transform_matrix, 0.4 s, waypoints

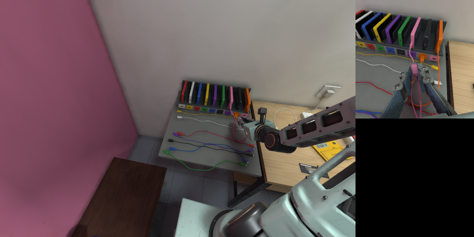R 534 -55 133, 79 19 -58, 40 -88 25, 15. Base. Camera -5 154 697, 63 16 -76, 24 -97 0
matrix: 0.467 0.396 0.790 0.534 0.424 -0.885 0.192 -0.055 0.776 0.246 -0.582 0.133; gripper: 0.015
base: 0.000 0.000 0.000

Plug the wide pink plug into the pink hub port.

matrix: 0.529 0.121 0.840 0.586 0.314 -0.947 -0.061 -0.081 0.789 0.296 -0.539 0.085; gripper: 0.001
